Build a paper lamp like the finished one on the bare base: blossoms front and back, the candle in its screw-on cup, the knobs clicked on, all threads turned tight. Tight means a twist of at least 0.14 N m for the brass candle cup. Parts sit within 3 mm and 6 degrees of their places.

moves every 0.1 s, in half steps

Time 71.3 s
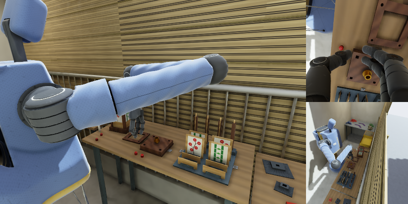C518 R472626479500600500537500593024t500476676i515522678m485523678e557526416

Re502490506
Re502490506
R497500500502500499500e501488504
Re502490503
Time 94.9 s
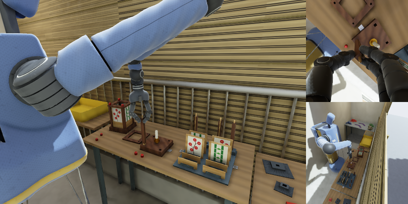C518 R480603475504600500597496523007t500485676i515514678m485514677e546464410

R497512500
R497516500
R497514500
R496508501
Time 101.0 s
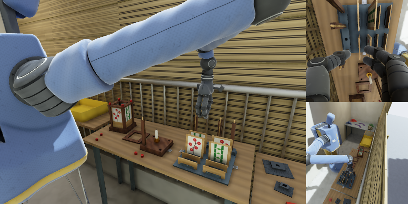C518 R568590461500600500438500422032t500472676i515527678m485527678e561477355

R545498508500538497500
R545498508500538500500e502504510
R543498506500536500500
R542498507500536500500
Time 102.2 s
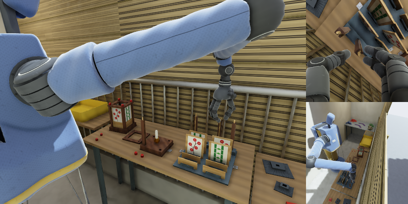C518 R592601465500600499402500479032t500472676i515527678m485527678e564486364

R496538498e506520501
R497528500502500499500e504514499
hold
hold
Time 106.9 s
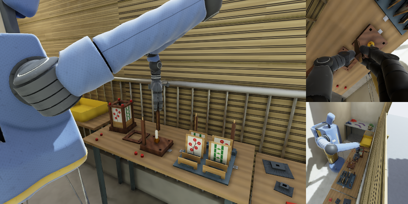C518 R502595502502600496514495401007t500485675i515515678m485514677e546467414

R444516490500480503500
R471522494500490503500
R489518498
R494508499
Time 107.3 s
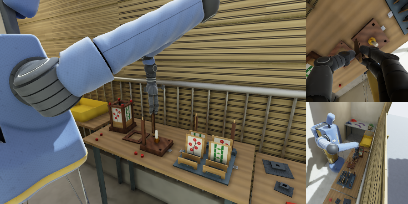C518 R497599500501600496521496402007t500485675i515515678m485514677e545468417

R496502501500500500500
hold
hold
hold
R498502501500498500500
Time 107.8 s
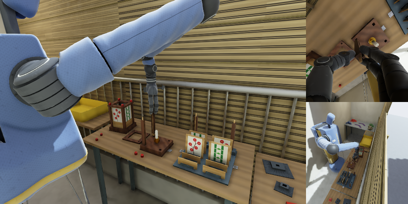C518 R496599500501600496521496402007t500485675i515515678m485514677e545469417

R501506502
R500508500
R498506501
R497504500
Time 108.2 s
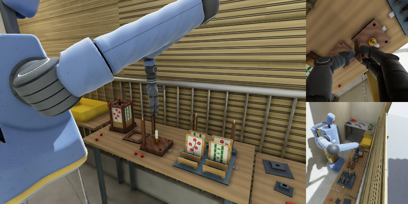C518 R497601501501600496522496402007t500485675i515515678m485514677e545470418

R497506500
R497506500
R498506501
R498504501
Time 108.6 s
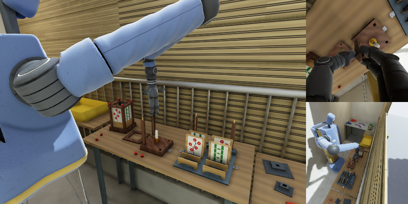C518 R497602501501600496522495402007t500485675i515515678m485514677e545471418

R497506500
R496510501
R496514501
R497512500
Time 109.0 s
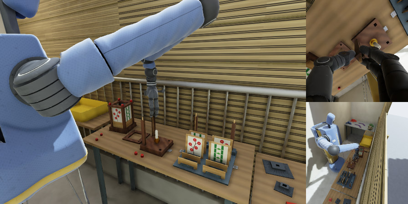C518 R497604501501600496522496402007t500485675i515515678m485514677e546472419

R497510500
hold
Rt500524488i500478490
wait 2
Rt500512495i500489496m500489496
Rt500501500i500499500m500499500
Rt500499500i500501500m500501500
Rt500498500i500503500m500503500
Rt500497499i500504499m500504499
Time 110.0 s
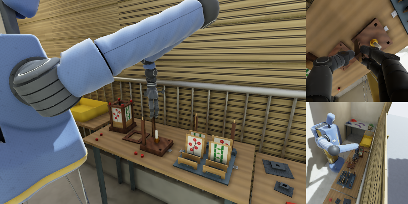C518 R497606501501600496522496402011t500483676i515517678m485516678e546473419

Rt500492500i500509500m500509500
Rt500489500i500510500m500511500
Rt500492501i500507501m500507501
Ri500503500
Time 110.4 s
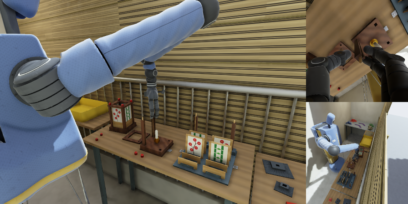C518 R497606501501600496522496402031t500473676i515526678m485526678e546473419

hold
R497488500
R497466500
R499446498e490462485
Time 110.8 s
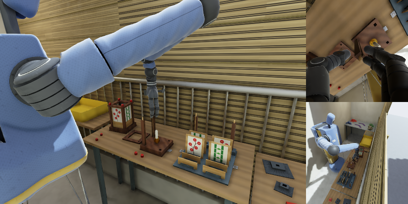C518 R497604501501600496522496402032t500472676i515526678m485527678e546471418

R503436498500504500500
R515446497499512498500
R535468490499526498500
R548486488502534499500
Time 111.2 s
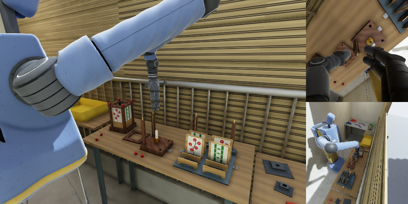C518 R501592500501600496512495401032t500472676i515526678m485527678e545465412

R553496485502538499500
R553498485502538499500
R553498485500538497500e517508466
R553498485500538497500e514506468
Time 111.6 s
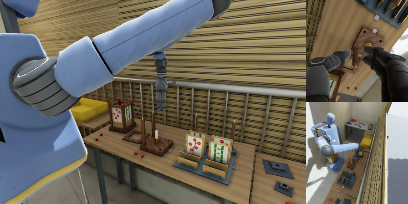C518 R513591496501600497483497401032t500472676i515526678m485527678e550467403

R551498486500538497500e516510467
R553500485502538499500e516514467
R553498485502538499500
R551498486502538499500
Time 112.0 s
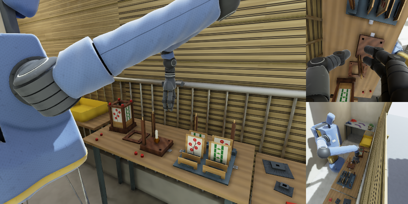C518 R524591494500600498459498409032t500472676i515526678m485527678e554470396

R551498486500538497500
R553498485500538497500
R554496486502538499500
R553498485502538499500
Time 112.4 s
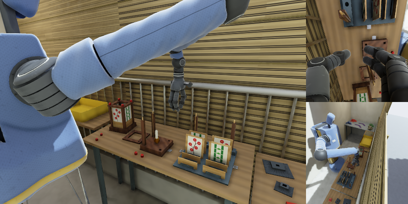C518 R537591490500600499432499427032t500472676i515526678m485527678e557473389

R553498485500538500500e507508475
R551498486499536498500
R553496485500538497500
R553500485502538499500
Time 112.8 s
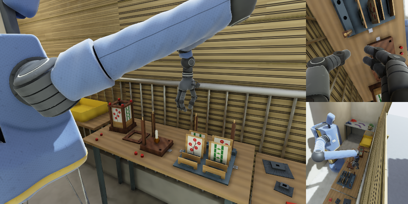C518 R550590487500600499414500449032t500472676i515526678m485527678e558475383

R553504485502538499500
R547516487502534499500
R541532488502530499500
R529544492499522498500e510528500
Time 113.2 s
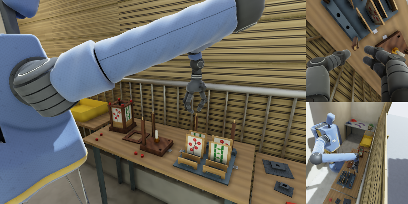C518 R561594484500600500404500473032t500472676i515526678m485527678e561480378

R512548496e507522507
R500544500e506520505
R497538500502500499500e506524505
R497528500e505520504
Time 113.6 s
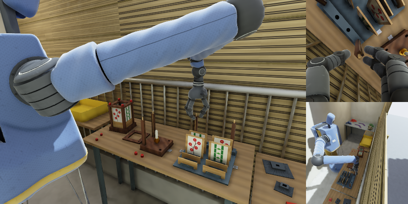C518 R563604484500600500402500478032t500472676i515526678m485527678e562485380

R497514500e503508500
hold
hold
hold
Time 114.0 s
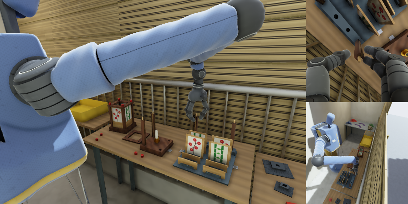C518 R563606484500600500402500478032t500472676i515527678m485527678e563486380

R497498500t500504500i500496500m500495500
hold
Rt500504500i500496500m500495500
Rt500504500i500496500m500495500
Rt500504500i500496500m500495500
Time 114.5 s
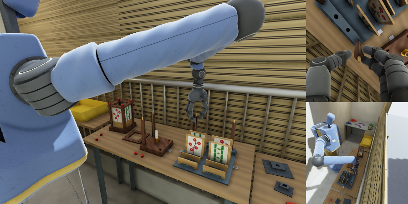C518 R563606484500600500403500478023t500477676i515522678m485521678e563486380

Rt500504500i500496500m500495500
Rt500504500i500496500m500494500
Rt500504500i500496500m500495500
Rt500504500i500496500m500494499
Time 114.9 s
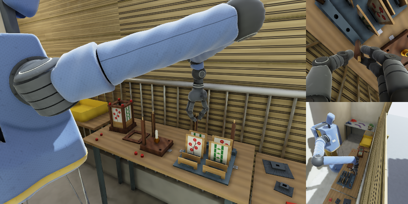C518 R563606484500600500403500478014t500481676i515518678m485516678e563486380

Rt500499500i500496500m500500499
Rt500501500i500499500m500498499
Rt500511496i500493497m500491497
Rt500522491i500486494m500484494
hold
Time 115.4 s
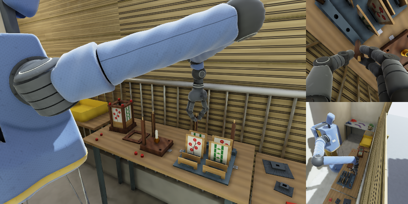C518 R563606484500600500403500478009t500483676i515515678m485513678e563486380

R497486500i500485494m500484494
R497466500
R486452500t500520490i500484493m500483493
R464452501498500501500t500519491i500485494m500485493
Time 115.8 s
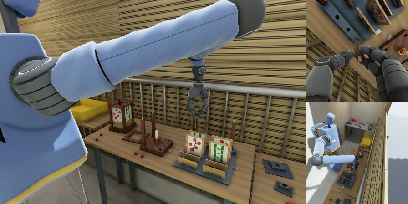C518 R562600483500600500403500478007t500484676i515515678m485513678e562483379

R436462503
R412480503500500503500e492484510
R397496504500500503500
R395500503498500504500t500521490i500483493m500483493
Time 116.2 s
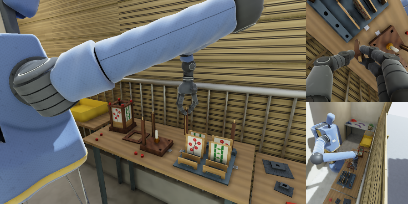C518 R545595484499600500402499478007t500484676i515515678m485513678e561480380

R396500502499500506500t500524488i500481492m500480492
R401500501499500506500t500526486i500479490m500478490
R421508502
R450522501e499508520
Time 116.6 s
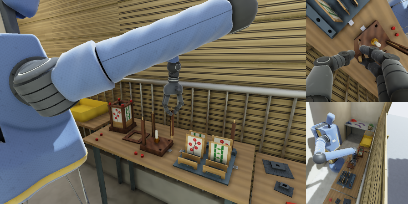C518 R525596484497600499402497478007t500485676i515515677m485512678e560480385

R476522500500500503500
R491510501
hold
R497500500
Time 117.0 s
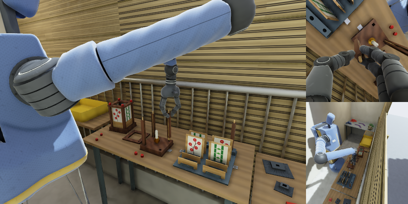C518 R522599485496600499403496478007t500485676i515515677m485512678e560481387

hold
hold
R495502503500494500500
R495506506500488500500
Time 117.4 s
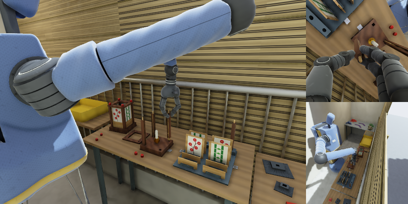C518 R522599485496600499403496478007t500485676i515515677m485512678e560481387

R496508505
R498508501
R497508500
R497506500
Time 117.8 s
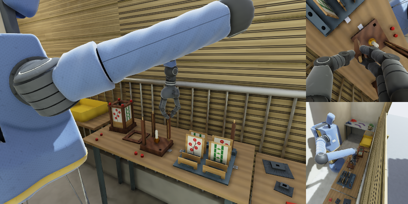C518 R522601485496600499404495473007t500485676i515515677m485512678e560483388

R497506500
R497508500
R497512500
R497514500
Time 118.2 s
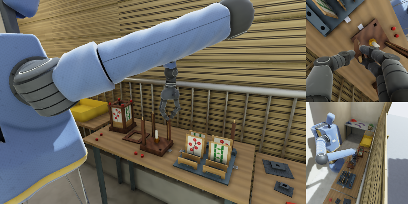C518 R522604485496600499404496473007t500485676i515515677m485512678e561484389

R497512500
R497510500
hold
hold
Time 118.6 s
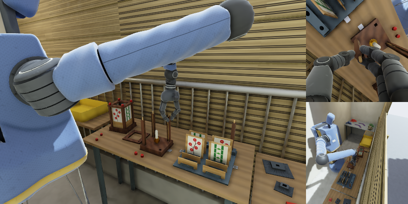C518 R522606485496600499404496473007t500485675i515516677m485513678e561485389

hold
Rt500513495i500489496m500489496
Rt500499500i500499500m500499500
Rt500498500i500501500m500501500
Rt500498500i500503500m500503500
Rt500498500i500504500m500504500
Rt500493500i500508500m500512500
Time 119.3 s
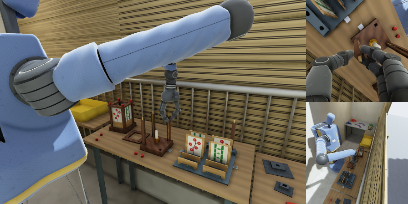C518 R522606485496600499404496473013t500481676i515519678m485515678e561485389

Rt500489500i500510500m500513500
Rt500492500i500507500m500509500
Ri500503500
hold
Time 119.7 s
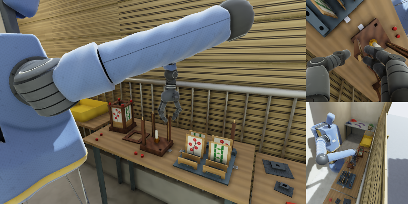C518 R522606485496600499404496473032t500472676i515527678m485526678e561485389

R496488501
R496466501
R497448500e492468489
R500438500e486454490
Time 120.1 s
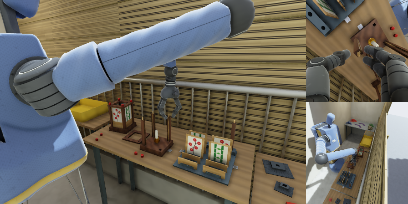C518 R521600485496600499404496473032t500472676i515527678m485526678e560482388

R510442498500506500500e480438485
R531454488499518498500e484448474
R549470480499528498500e496478463
R559488476499534498500
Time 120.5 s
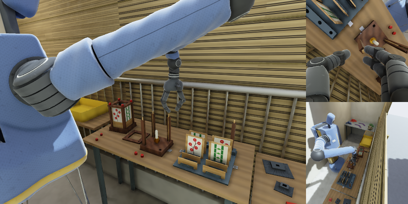C518 R528590483496600499401496485032t500472676i515527678m485526678e557472382

R562498476497536500500
R563500475499538498500
R563502475499536498500
R563502475498536497500e507508468
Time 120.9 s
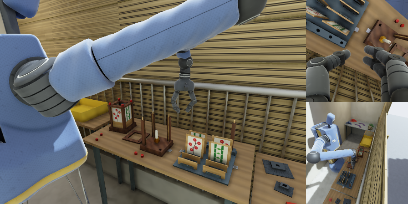C518 R543590478496600500401496512032t500472676i515527678m485526678e560476373

R562502476498536497500e505506472
R562500476498538497500e506510471
R563502475499538498500e506514471
R563502475499536498500e506512474
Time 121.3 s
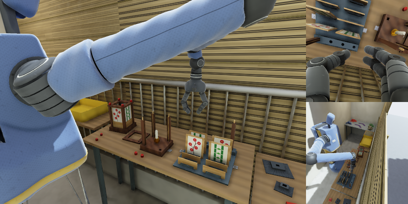C518 R557590472497600500408498540032t500472676i515527678m485526678e561477367

R563502475499536498500
R562500476499536496500
R563500475499536496500
R563500475499536498500
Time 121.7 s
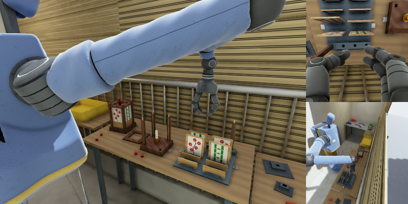C518 R571591467498600500422499563032t500472676i515527678m485526678e562481361

R563500475499536498500e503508483
R563502475499536496500e501506484
R562500476499536496500e502510486
R562500476499536498500e502508489
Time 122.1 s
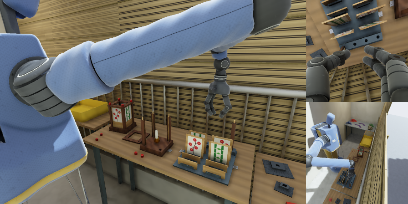C518 R586591462499600500443500582032t500472676i515527678m485526678e563483358

R562500476499536498500e497488495
R563502475500538497500e496486498
R560510477500536497500e500504497
R555528478500532497500
